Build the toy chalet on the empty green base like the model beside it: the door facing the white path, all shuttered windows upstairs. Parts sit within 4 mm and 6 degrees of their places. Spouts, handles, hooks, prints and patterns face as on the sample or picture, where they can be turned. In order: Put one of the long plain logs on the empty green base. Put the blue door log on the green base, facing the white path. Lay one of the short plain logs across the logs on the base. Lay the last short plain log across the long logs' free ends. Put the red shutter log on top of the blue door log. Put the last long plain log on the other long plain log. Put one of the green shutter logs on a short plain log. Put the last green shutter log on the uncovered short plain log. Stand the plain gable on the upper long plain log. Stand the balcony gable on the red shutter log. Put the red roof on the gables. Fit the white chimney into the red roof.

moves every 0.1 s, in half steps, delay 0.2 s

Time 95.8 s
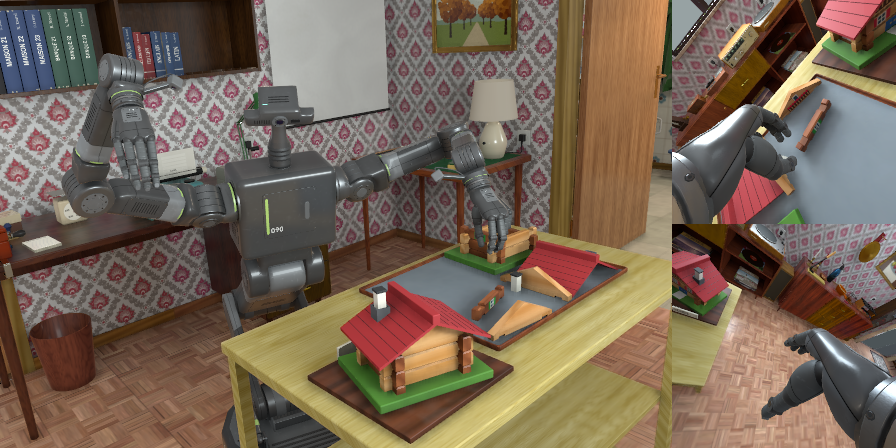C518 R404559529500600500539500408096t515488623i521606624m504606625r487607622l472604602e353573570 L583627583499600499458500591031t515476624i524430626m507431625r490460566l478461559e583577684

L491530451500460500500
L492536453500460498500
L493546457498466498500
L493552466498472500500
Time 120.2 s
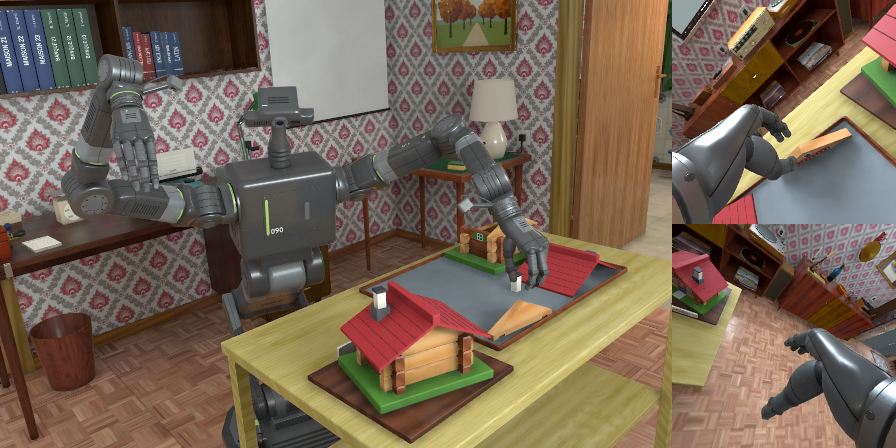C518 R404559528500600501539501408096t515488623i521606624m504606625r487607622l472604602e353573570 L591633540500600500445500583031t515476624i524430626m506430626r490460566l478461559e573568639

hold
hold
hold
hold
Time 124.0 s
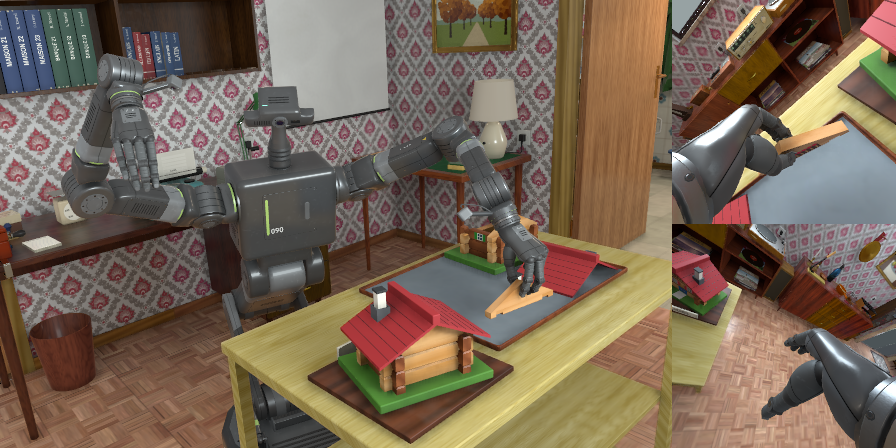C518 R404559528500600501539501408096t515488623i521606624m504606625r487607622l472604602e353573570 L592634542500600500445500584013t515470625i525443626m506441626r490460559l479461554e574569640

L504424583r500499499l500499499
L505432589
L507444596
L508454602500498500500t503482494r499499499l500499499
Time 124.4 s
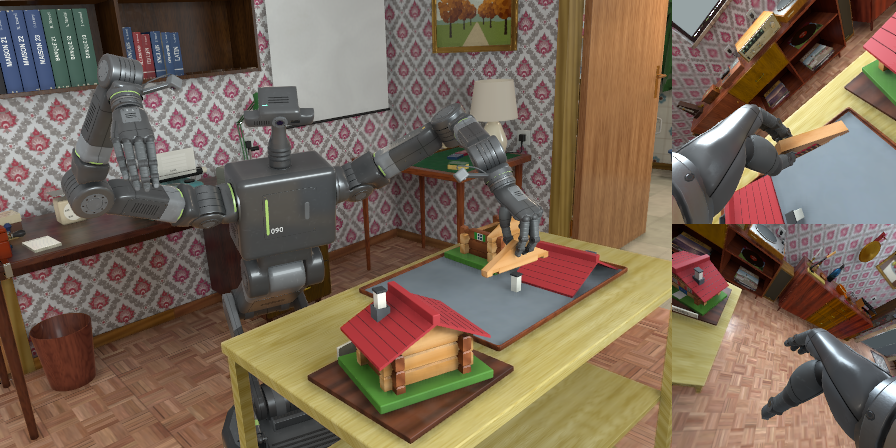C518 R404559529500600501539501408096t515488623i521606624m504606625r487607622l472604602e353573570 L592616556500600500444500583013t515470625i525443626m506441626r490459557l479460552e575563656

L506466608
L506474610e517550596
L508484610
L508492610502498500500
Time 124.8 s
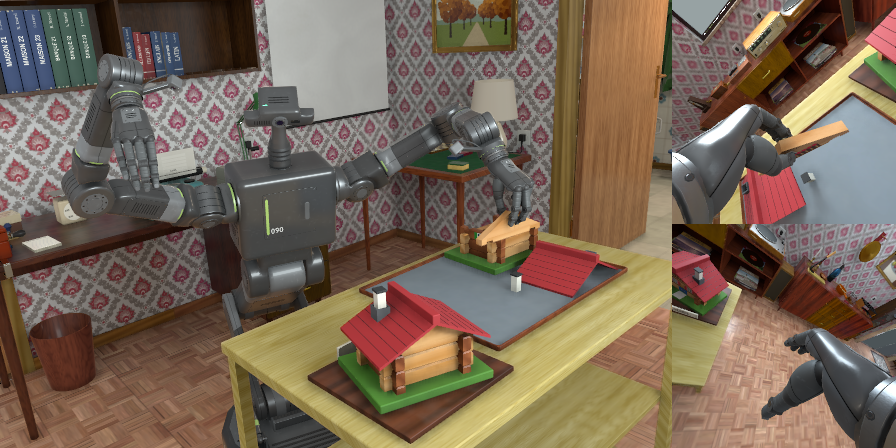C518 R404559529500600501539501408096t515488623i521606624m504606625r487607622l472604602e353573570 L594606576500600499444501583013t515470625i525443626m506441626r490458556l478459551e578565676

L506496612
L506498612
L506500610
L506500610502498500500
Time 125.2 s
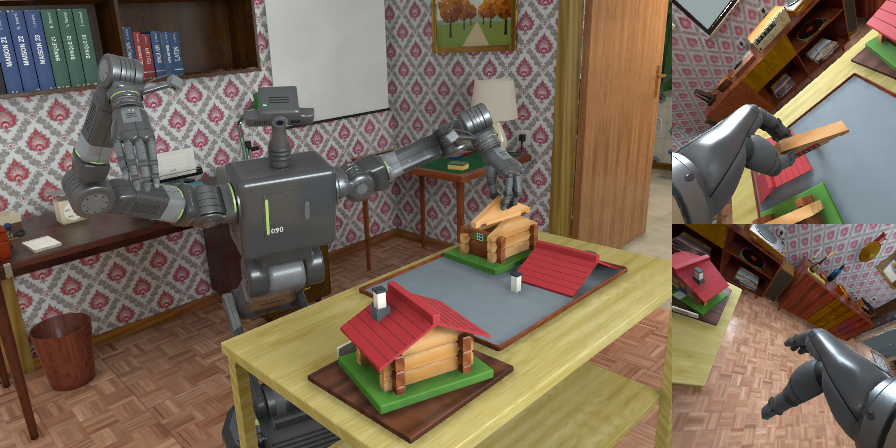C518 R404559529500600501539501408096t515488623i521606624m504606625r487607622l472604602e353573570 L595604599500600499443501582013t515470625i525443626m506441626r489457556l478459551e582582694

L506500612
L506502610e492606498
L506508602e485582503
L506512594504498501500e482558518
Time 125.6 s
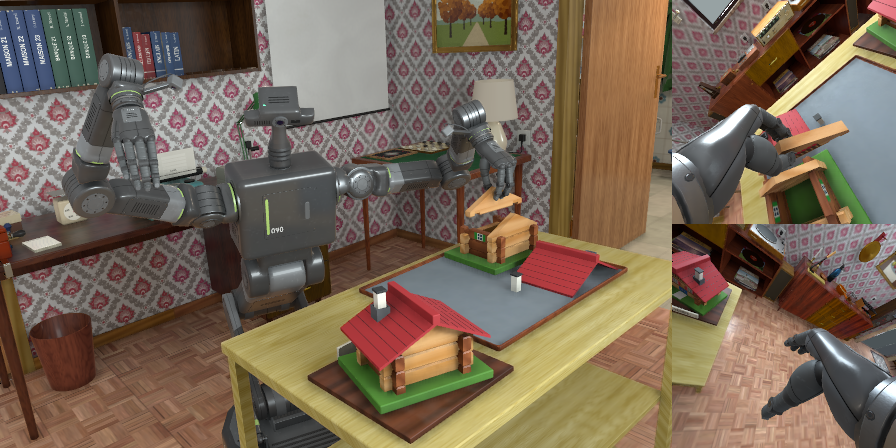C518 R404558529500600501539501408096t515488623i521606624m504606625r487607622l472604602e353573570 L597604622500600498442502582013t515470625i525443626m506441626r489457556l478459551e582610699

L506516594e472540543
L505530597e459540563
L505538587e453540565
L502550562e450540558
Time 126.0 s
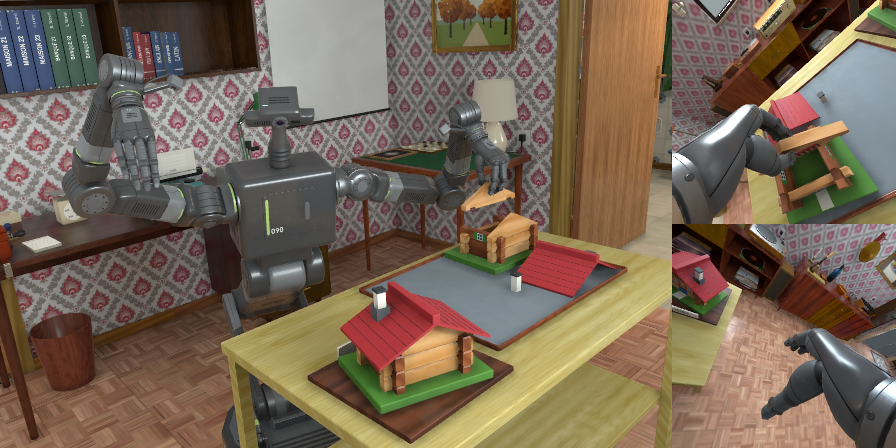C518 R404559529500600501539501408096t515488623i521606624m504606625r487607622l472604602e353573569 L598607642500600499442501581013t515470625i525443626m506441626r489457556l478459551e578624703

L502552535e457530548
L501542513e465516539
L500528502e478506526
hold
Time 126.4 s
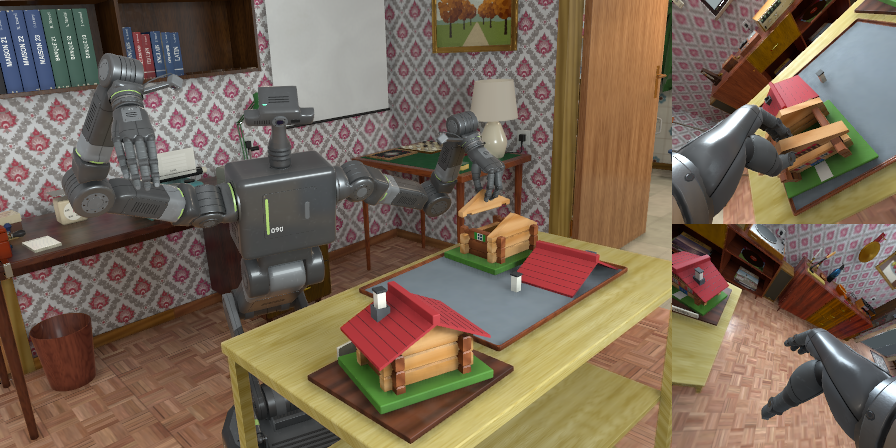C518 R404558529500600500539500408096t515488623i521606624m504606625r487607622l472604602e353573570 L599617655500600499442500581013t515470625i525443626m506441626r489457556l478459551e568632715

hold
hold
hold
Lt504482495i497511496
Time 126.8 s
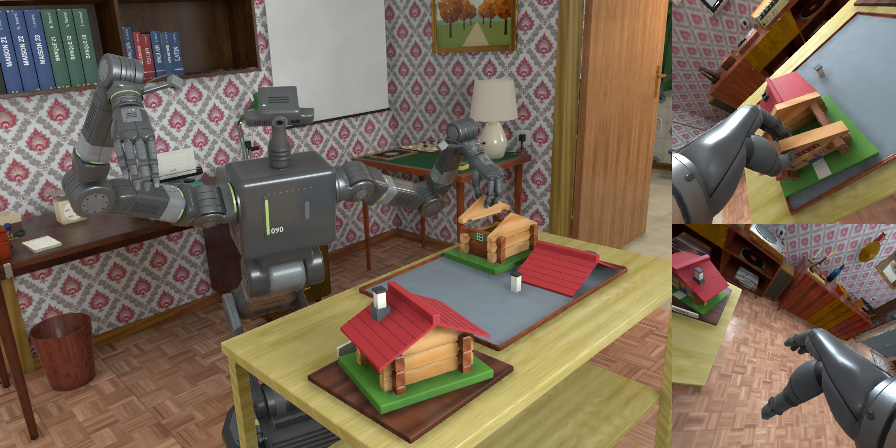C518 R404558529500600500539500408096t515488623i521606624m504606625r487607622l472604602e353573570 L599620656500600500442500581013t515470625i525443626m506441626r489457556l478459551e565633718

L498498498
hold
L498498498
hold
hold
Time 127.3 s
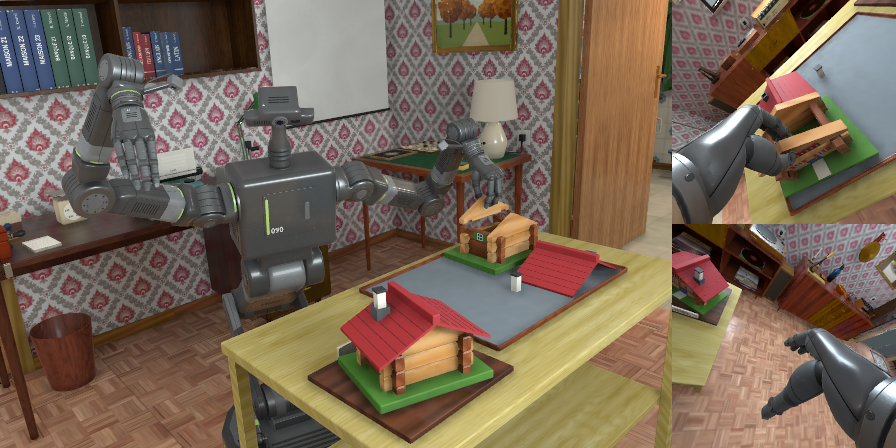C518 R404558529500600500539500408096t515488623i521606624m504606625r487607622l472604602e353573570 L599620655500600500442500581013t515470625i524442626m506442626r489457556l478459551e566633718

L500498500500498500500
L500502498502498502500
L503506497503498503500e498488510
L503508495503498503500e494488517
L503508497e492492517
L500510498
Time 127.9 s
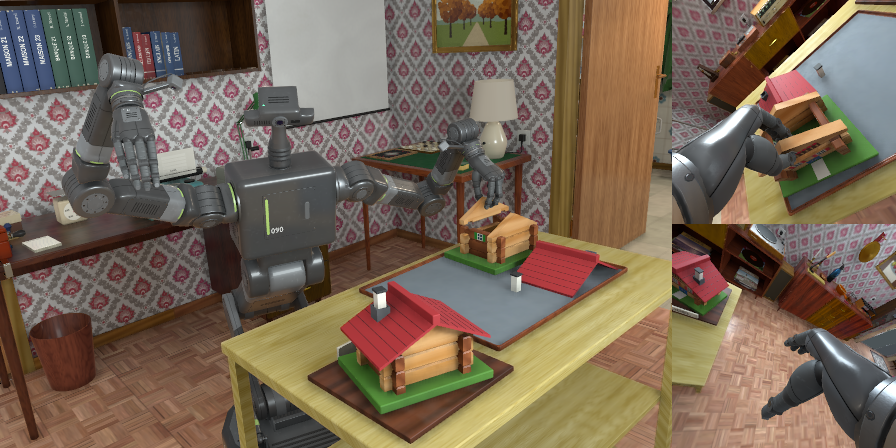C518 R404558529500600500539500408096t515488623i521606624m504606625r487607622l472604602e353573570 L599621655499600501441499581013t515470625i524442626m506442626r489457556l478459551e566632719

L500510500
L498510500
L498510500
L498510500
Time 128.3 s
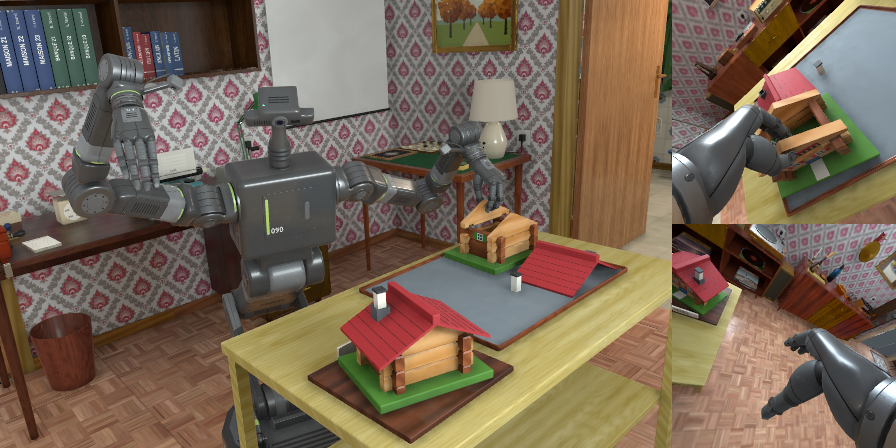C518 R404558529500600500539500408096t515488623i521606624m504606625r487607622l472604602e353573570 L600624655498600502440498580013t515470625i524442626m506442626r489457556l478459551e564631721

L500510500
L500510500
L500510500
L498508500
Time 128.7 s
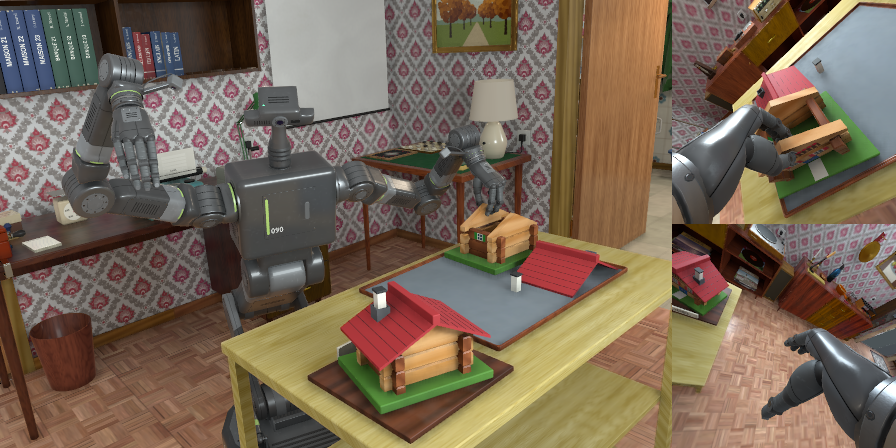C518 R404558529500600500539500408096t515488623i521606624m504606625r487607622l472604602e353573570 L599626655498600502440498580013t515470625i524442626m506442626r489457556l478459551e563633722

hold
hold
hold
Lt502489497i498507498m500504498
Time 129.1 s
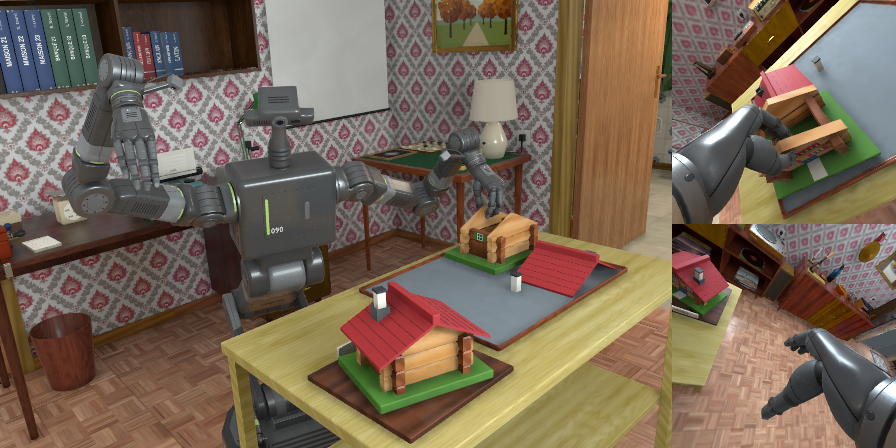C518 R404558529500600500539500408096t515488623i521606624m504606625r487607622l472604602e353573570 L599628655498600502440498580013t515470625i524442626m506442626r489457556l478459551e562634722

L500498500t500498500i500501500m500501500
Lt500501500i500499500m500499500
Lt500501500i500499500m500499500
Lt500501500i500498500m500498500
Lt500502500i500497500m500497500
Lt500507499i500491499m500492499r500501502l500501502
L500496500t500506499i499490499m500492499r500501504l500501503
L500490500t500502500i499493499m500494500r501503505l501503504
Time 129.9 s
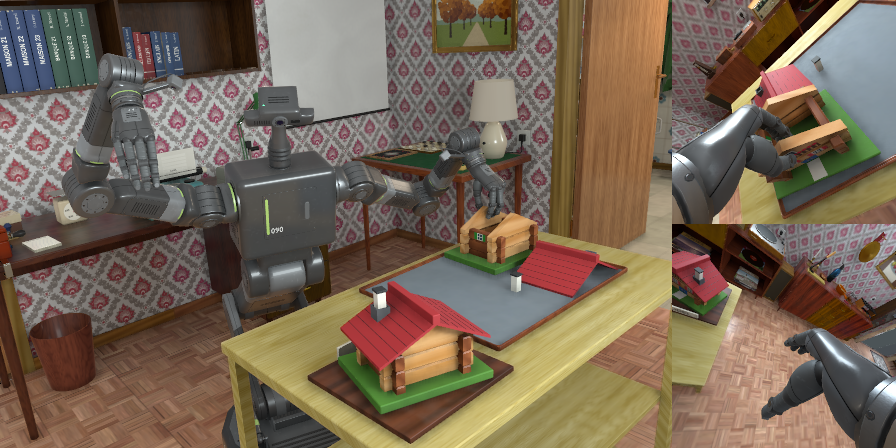C518 R404558529500600500539500408096t515488623i521606624m504606625r487607622l472604602e353573570 L599628655498600502440498580018t515473625i524439627m506439626r489457556l478459551e562634722

L500482500t500499500r500501506l501501505
L498476500t500498500e508486502
L498476500r500499503l500499503e507480504
L500484500r500500502
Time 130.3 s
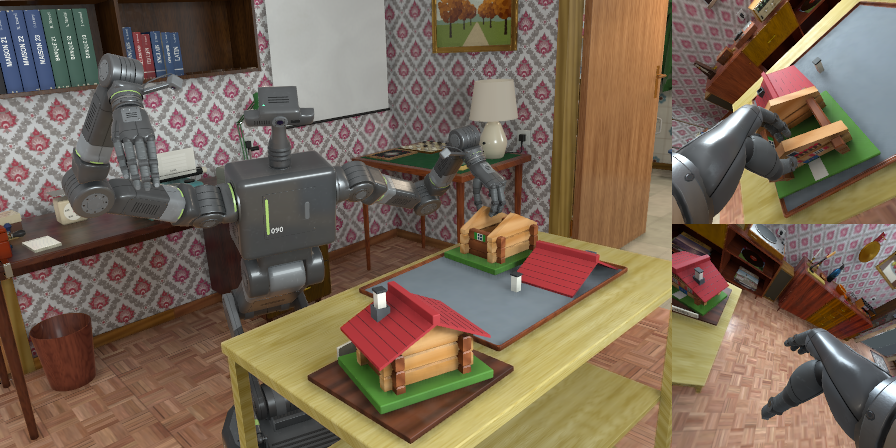C518 R404558529500600500539500408096t515488623i521606624m504606625r487607622l472604602e353573570 L600626655498600502440498580031t515477625i523430625m506431625r490460563l478461556e563633722

L500492500r500500502l501500502
Li500501500
hold
R498498500
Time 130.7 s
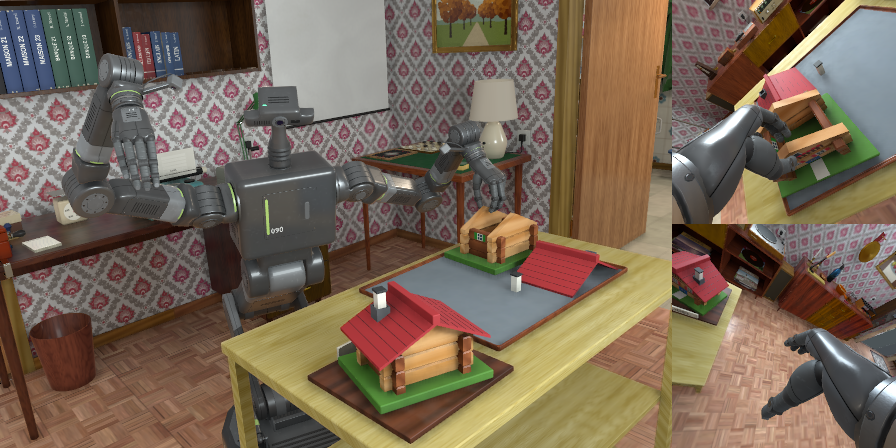C518 R404558529500600500539500408096t515488623i521606624m504606625r487607622l472604602e353573570 L599623655498600502440498580030t515476624i523430625m506431626r490460566l479460559e564630722

R497486503e499488504 L498486500e505502489
R497466505498500500500e498472508 L498468502498500500500e509496477
R497448505e500456508 L500450502e512482474
R497446503e505452505 L500446502e512472474
R500450500e507454504 L500448500e512466476
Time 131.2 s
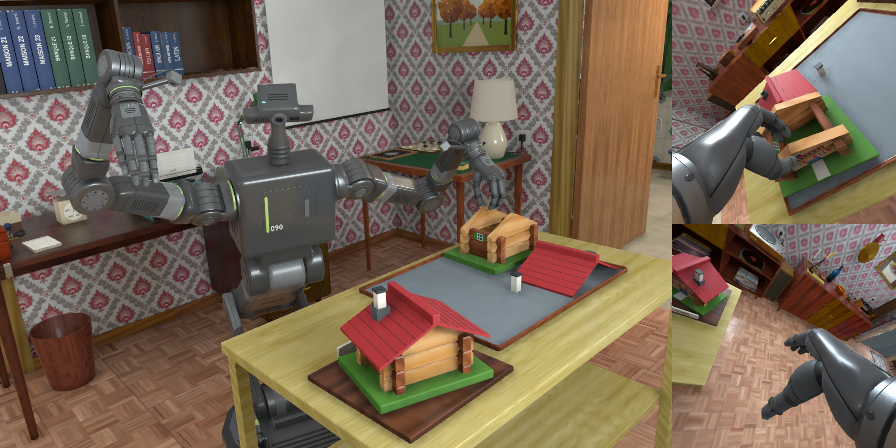C518 R403555529500600500539500408096t515488623i521606624m504606625r487607622l472604602e353570570 L599620655498600501440498580030t515476624i523431625m506431626r490459566l479461560e565630719

R501460494e505460503 L498456498e507470479
R502472490e502468502 L499470496502500500500e502478482
R502492490502500500500 L501488496e500496482
Le501504486
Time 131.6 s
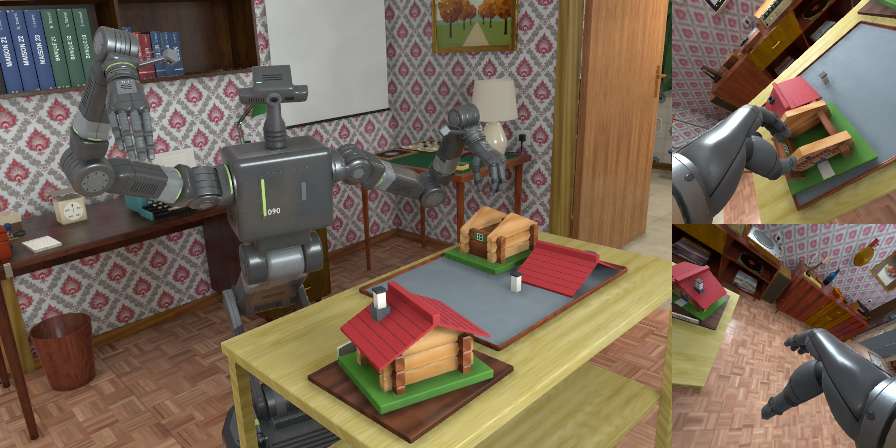C518 R403544530500600500539500408096t515488623i521606624m504606625r487607622l472604602e354560571 L599609655498600501440498580030t515476624i523431625m506431626r490459566l479461560e567623715

hold
hold
hold
L503498495500494500500t500499500
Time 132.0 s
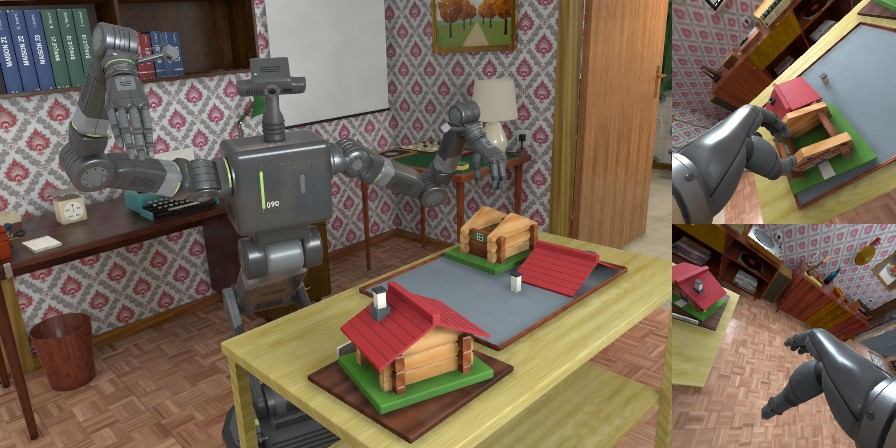C518 R404544529500600501539501408096t515488623i521606624m504606625r487607622l472604602e354558571 L599608655498600502440497580030t515476624i523431625m506431626r490459566l479461560e567623712

L507500487500490500500e502488509
L515502481500482500500e504484509
L520504476500476500500
L525504469500470498500
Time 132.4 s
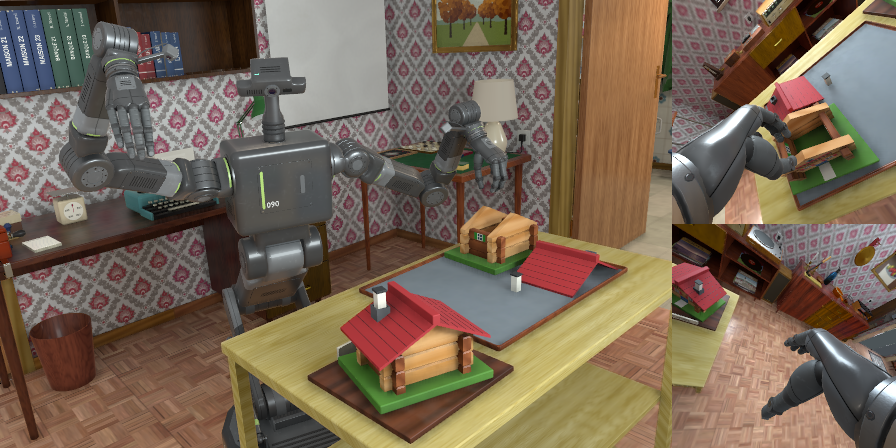C518 R404543529500600500539500408096t515488623i521606624m504606625r487607622l472604602e354558571 L600608654498600501438498579029t515476624i523431625m506431626r490459566l479461560e568622712

L529506461500466498500
L532508460498462498500
L532508460498462500500
L530508459500462500500
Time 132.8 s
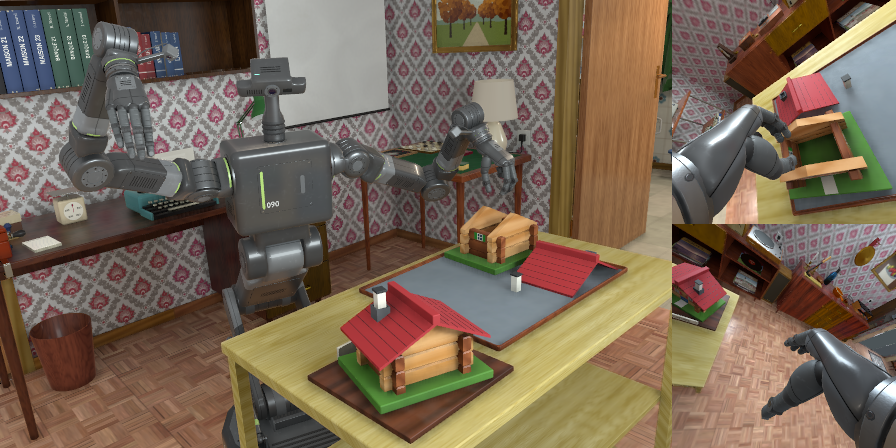C518 R404543529500600500539500408096t515488623i521606624m504606625r487607622l472604602e354558571 L605610648498600501423498564029t515475624i523431625m506431626r490459566l479461560e570617712

L532508460500462500500
L532510460498462498500
L532510460498462498500
L530510459500462498500
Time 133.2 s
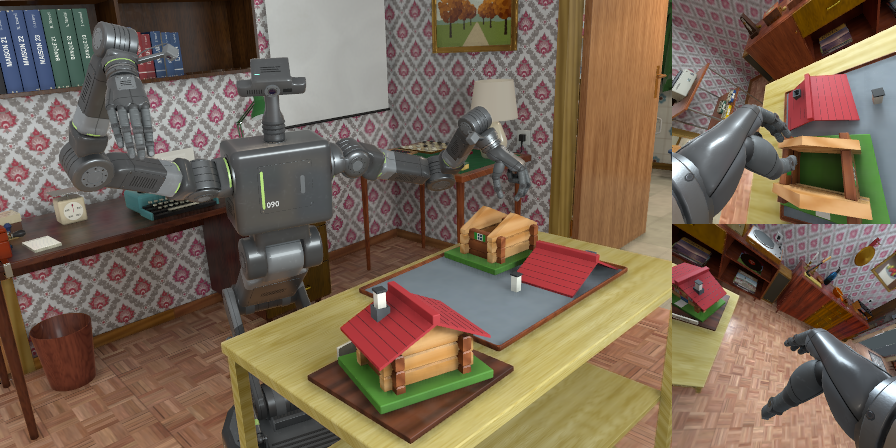C518 R404543529500600500539500408096t515488623i521606624m504606625r487607622l472604602e354558571 L612612639498600501408498540029t515475624i523431625m506431626r490459566l479461560e574608710

L530510459500462500500
L532512460498462500500
L531514462498462498500
L531514462500462498500
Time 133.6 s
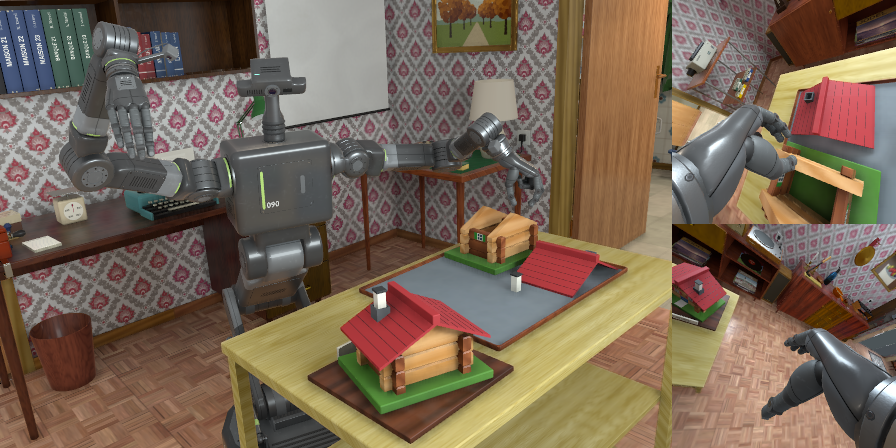C518 R404543529500600500539500408096t515488623i521606624m504606625r487607622l472604602e354558571 L619615631498600501401498513029t515475624i523431625m506431626r490459566l479461560e579593707

L532514460500462498500e507404434
L532514460498462500500e503424423
L530518459498462500500
L532516460500462498500
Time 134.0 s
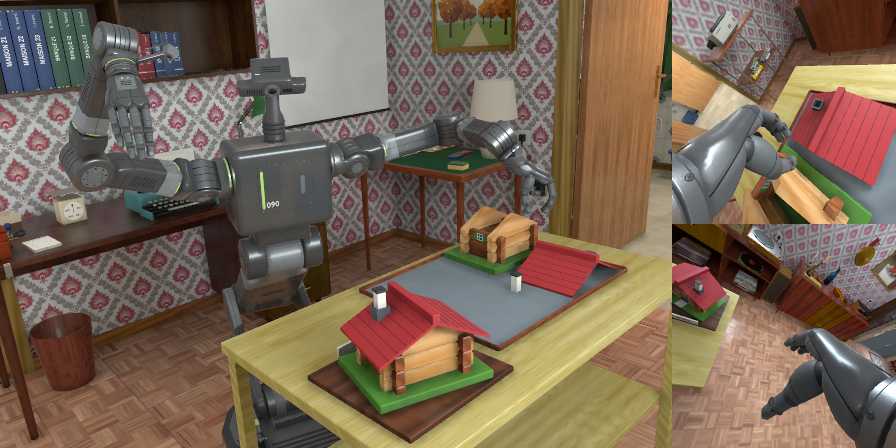C518 R404543529500600500539500408096t515488623i521606624m504606625r487607622l472604602e354558571 L626618623499600500401499486029t515475624i523431625m506431626r490459566l479461560e582570696

L532518460500462498500
L531522462500464500500
L529526463500464500500
L526528467500468498500
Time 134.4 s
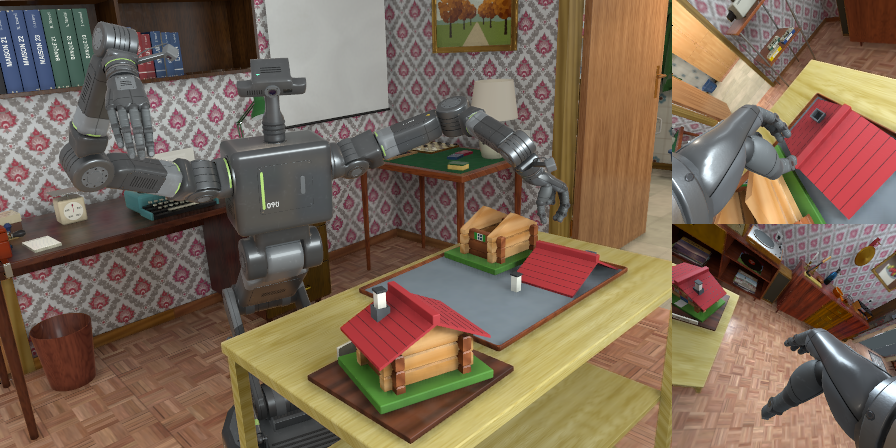C518 R404544529500600500539501408096t515488623i521606624m504606625r487607622l472604602e355558571 L633622614499600500409500459029t515475624i523431625m506431626r490459566l479461560e581560677

L523530472498474498500
L515528481498482498500
L508524492500488500500
L502512498
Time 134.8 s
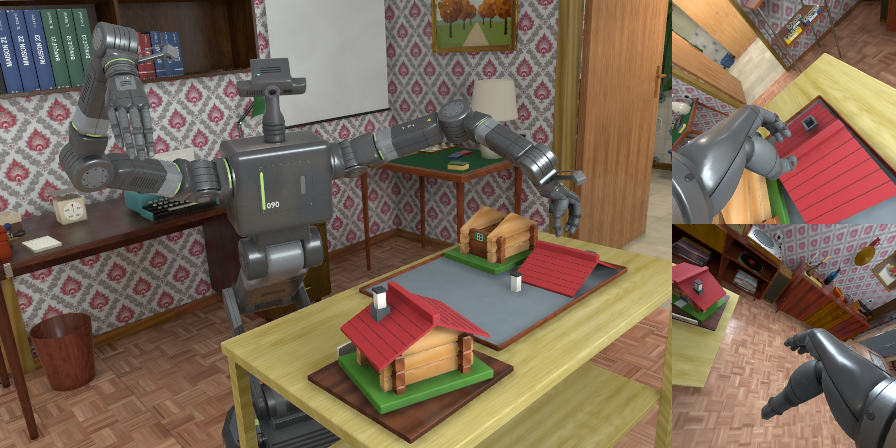C518 R404544528500600500539501408096t515488623i521606624m504606625r487607622l472604602e355558571 L639629606500600500420500440029t515475624i523431625m506431626r490459566l479461560e579562658

hold
hold
hold
hold
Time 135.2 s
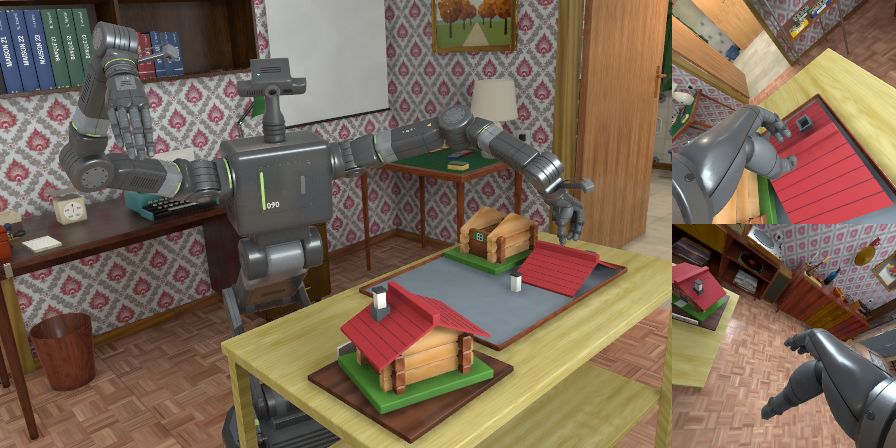C518 R404544529500600500539501408096t515488623i521606624m504606625r487607622l472604602e354558571 L640633605499600500424500435029t515475624i523431625m506431626r490459566l479461560e579564654

hold
hold
L499496504
hold
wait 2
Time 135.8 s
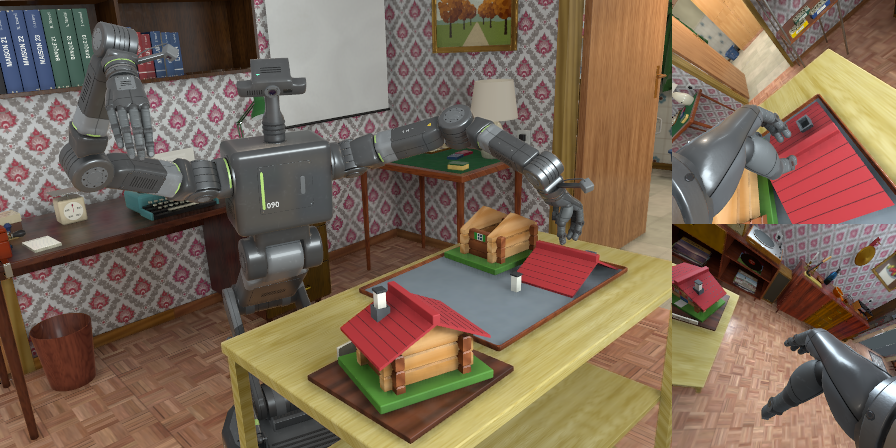C518 R404544528500600501539501408096t515488623i521606624m504606625r487607622l472604602e354558571 L640632605500600500424500436029t515475624i523431625m506431626r490459566l479461560e579564654

L498510502
L498520502
L498528502
L500528502498500498500
L500522502
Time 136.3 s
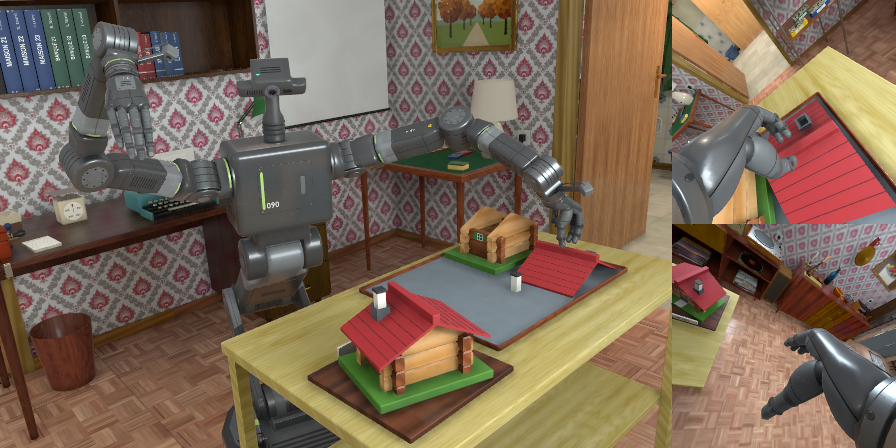C518 R404544529500600500539501408096t515488623i521606624m504606625r487607622l472604602e354558571 L640635605500600500424500435029t515475624i523431625m506431626r490459566l479461560e579565654

L500512502
hold
L498500502
hold
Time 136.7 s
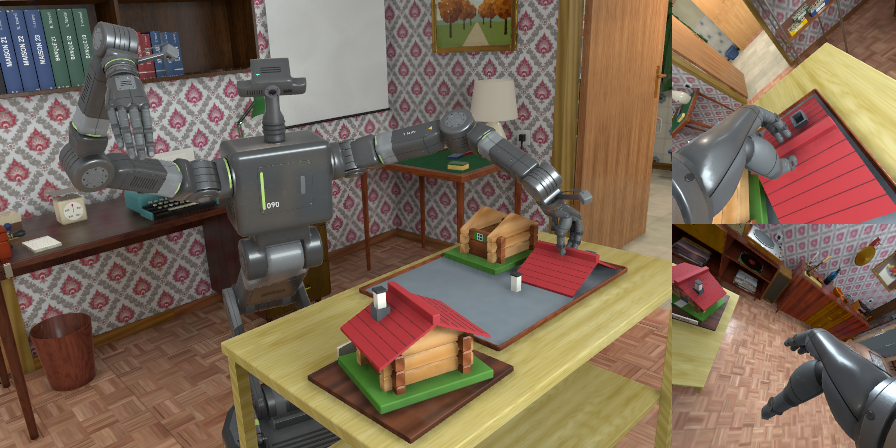C518 R404544529500600500539501408096t515488623i521606624m504606625r487607622l472604602e354558571 L640640605501600500424500435029t515475624i523431625m506431626r490459566l479461560e580567653

hold
Lt500497500i500502500m500503500
Lt500495500i500505500m500506500
hold
Lt500496500i500505500m500506500
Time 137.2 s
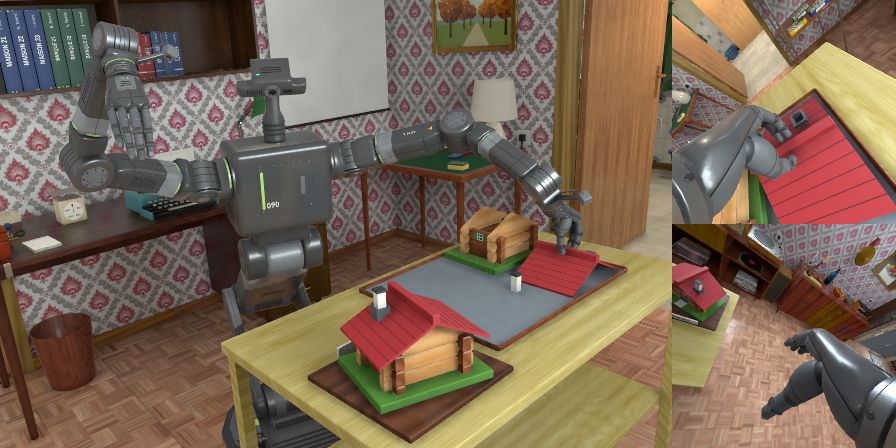C518 R404544529500600500539501408096t515488623i521606624m504606625r487607622l472604602e354558571 L640640605501600500424500436026t515474624i523432625m506432626r490459566l479461560e580567653

Lt500496500i500505500m500506500
Lt500496500i500505500m500506500
Lt500498500i500505500m500503500
Lt500501500i500505500m500500499
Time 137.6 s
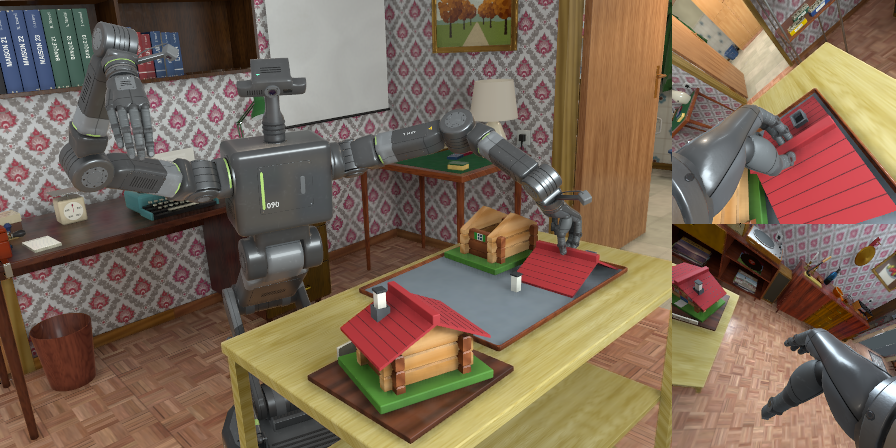C518 R404544529500600500539501408096t515488623i521606624m504606625r487607622l472604602e354558571 L640640605500600500424500436014t515469625i523439625m506440626r490459566l479461560e580567653

Lt500494498i500502499m500504498
Lt501487496i499504498m499507497r500500498l500500498
Lt502481494i499506497m499509496r500500497
Lt502481494i499507497r500500497l501500497
L500494502r500500497
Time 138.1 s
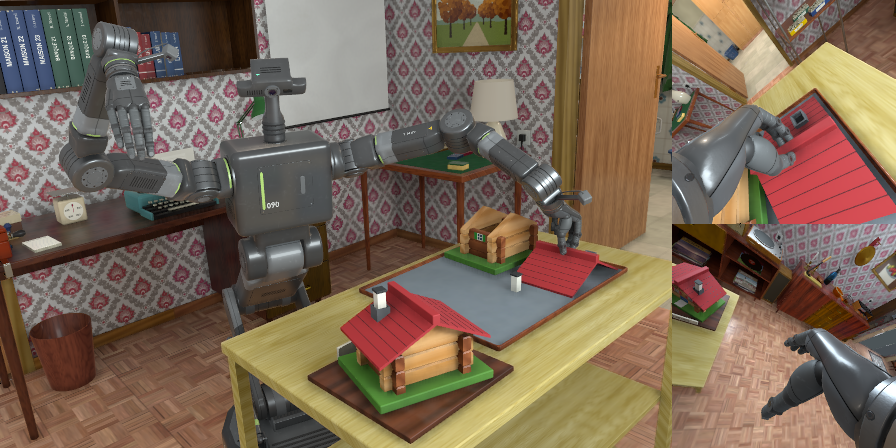C518 R404544529500600500539501408096t515488623i521606624m504606625r487607622l472604602e354558571 L640640605500600500424500435012t515469624i524441625m506442625r490459566l479461559e580567653

L500482502r500500497l501500498
L500464500t501483494m500509496r500500497l500500498
L498440500r500500497l500500498
L496416501500500500500
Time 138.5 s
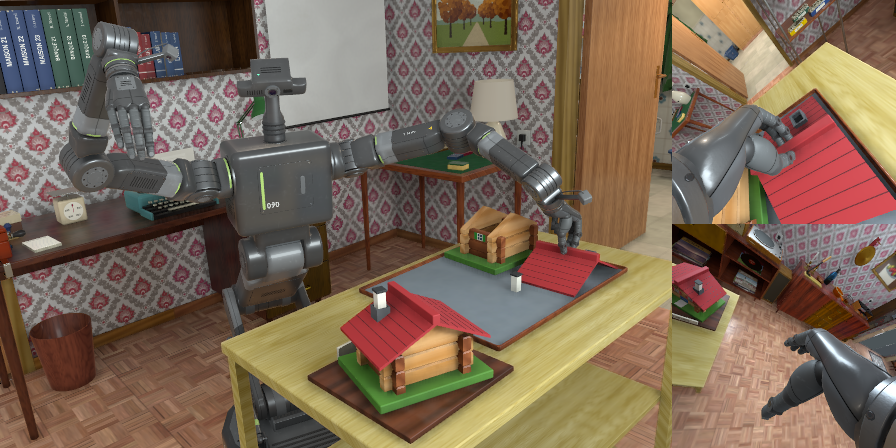C518 R404544528500600501539501408096t515488623i521606624m504606625r487607622l472604602e354558571 L640639606500600500424500436011t516467624i524441625m506442625r490460562l479460556e580567654

L495398503500504500500r500499497l500499498
L495390505500508500500
L492396510500520500500
L486408515500532500500r500499499l500499498
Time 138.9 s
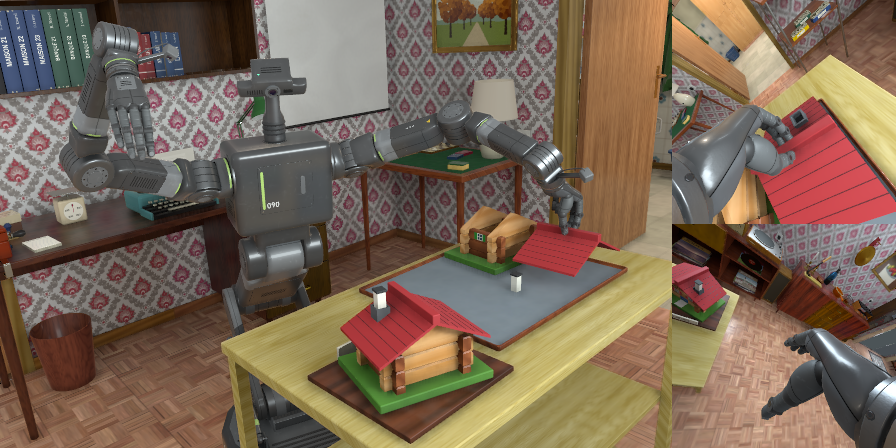C518 R404543529500600500539501408096t515488623i521606624m504606625r487607622l472604602e354558571 L640624605500600500423500436011t516467624i524441625m507442625r490460559l479460553e578560656

L485430521500538500500
L485446521500540500500
L483460519500540500500r499499499
L484466517500542500500
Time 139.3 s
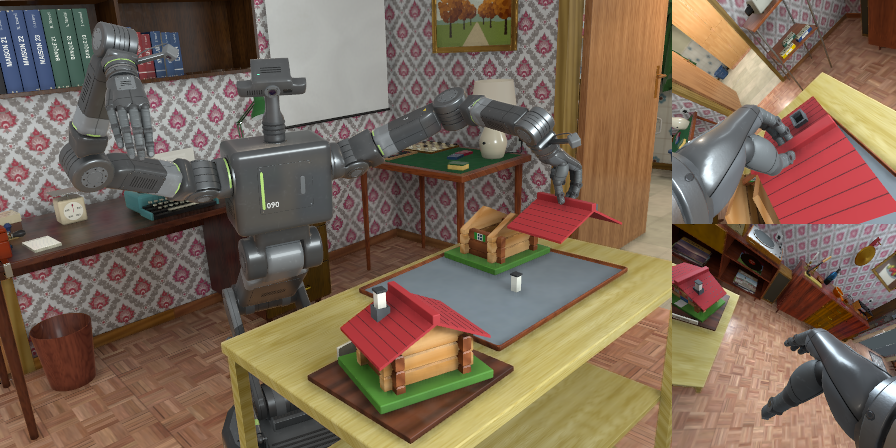C518 R404544529500600501539501408096t515488623i521606624m504606625r487607622l472604602e354558571 L638605608500600500412500453011t516467624i524441625m507441625r490458557l478459551e578553667

L484472517500540500500
L483476519500540500500
L483480519500540500500
L483482519500540500500
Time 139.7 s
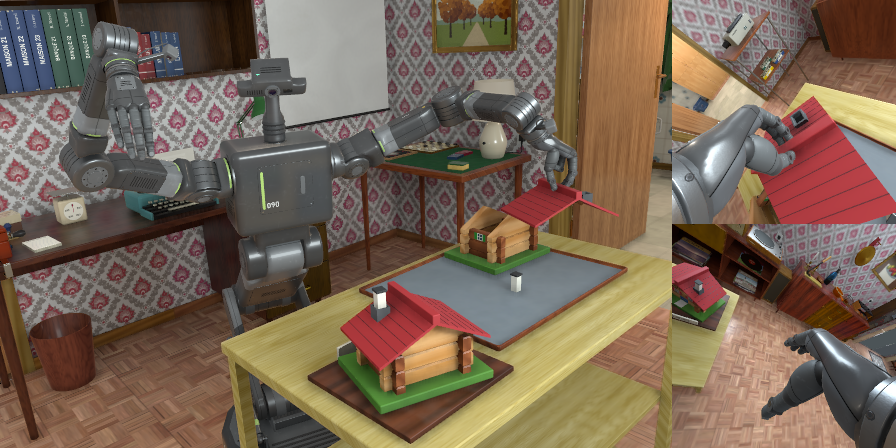C518 R404544529500600501539501408096t515488623i521606624m504606625r487607622l472604602e355558571 L635598612500600500402500480011t516467624i524441625m507442625r490458556l478459551e578553680

L483486519500540500500
L484490517500540500500
L484494517500540500500
L483496519500540500500
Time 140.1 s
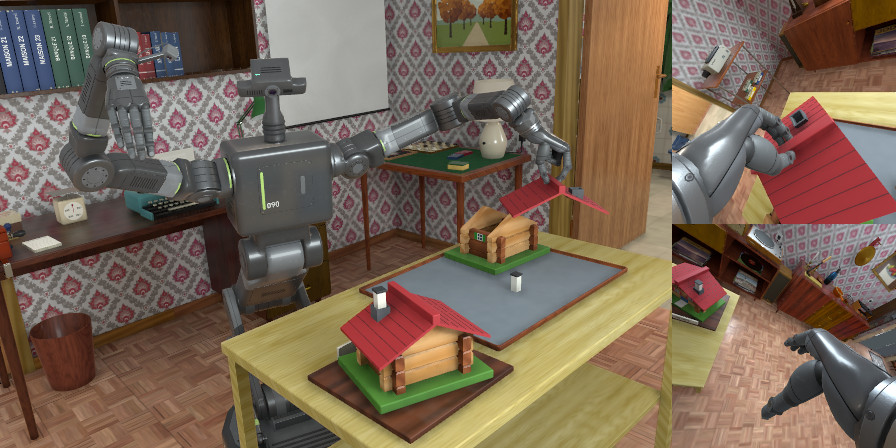C518 R404543529500600501539501408096t515488623i521606624m504606625r487607622l472604602e355558571 L632595615500600500400500510011t516467624i524441625m507442625r489458556l478459551e579559692

L483496519500540500500
L484496517500538500500
L484496517500538500500
L483496519500540500500
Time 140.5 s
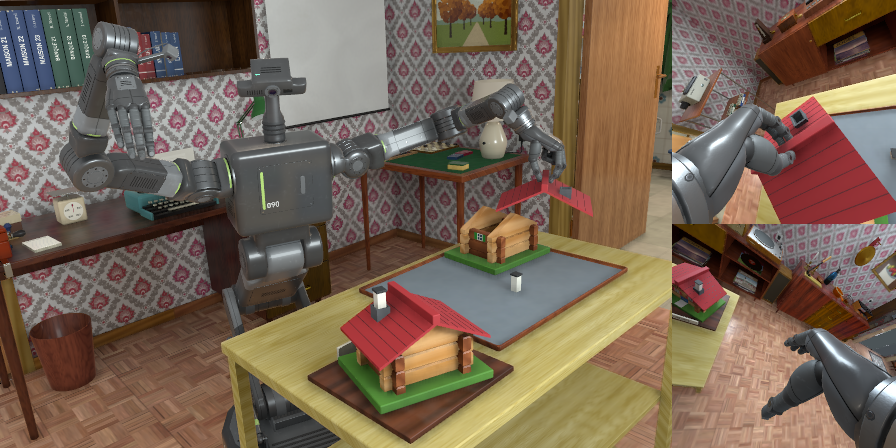C518 R404543529500600500539501408096t515488623i521606624m504606625r487607622l472604602e355558571 L628595619500600500407500538011t516467624i524441625m507442625r489458556l478459551e580570700

L483496519500540500500
L484498517500540500500
L482498516500540500500
L484496517500540500500
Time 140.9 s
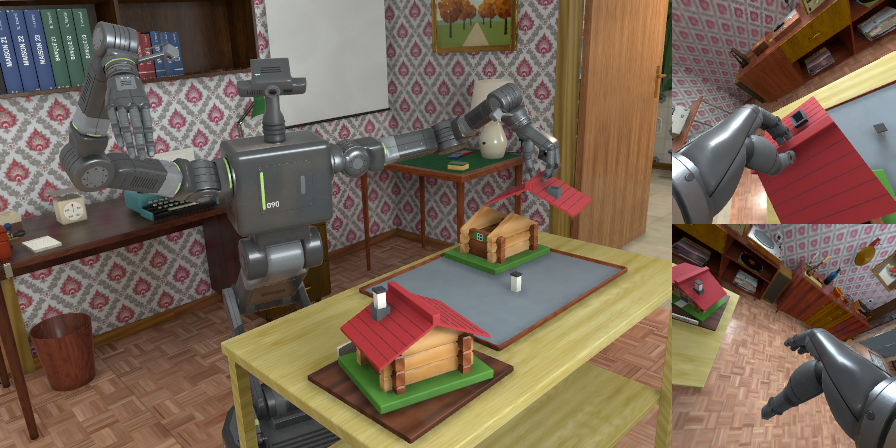C518 R404543529500600500539501408096t515488623i521606624m504606625r487607622l472604602e355558571 L626595623500600500422500562011t516467624i524441625m507442625r489458556l478459551e580581704

L483496519500540500500
L483496519500540500500
L482496518500540502500e496516507
L484498517502540500500
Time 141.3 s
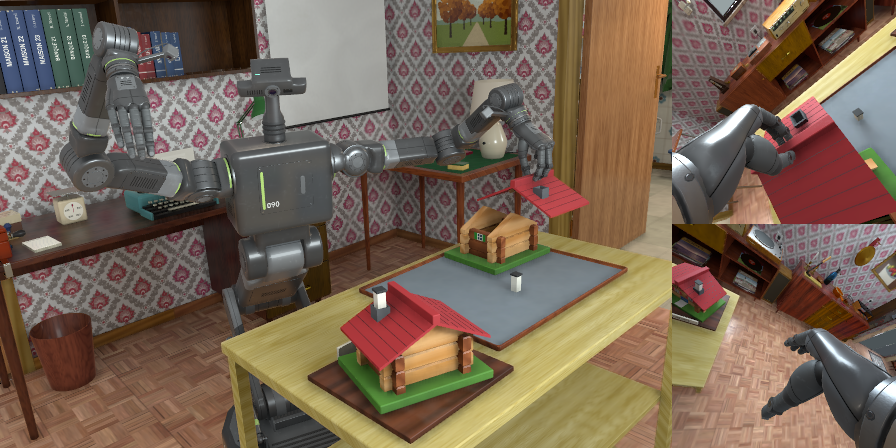C518 R404543529500600500539501408096t515488623i521606624m504606625r487607622l472604602e355558571 L623595626500600500443501582011t516467624i524441625m507442625r489458556l478459551e580589705

L484500517502540500500
L484498517500540500500
L484498517500540500500
L484500517500540500500
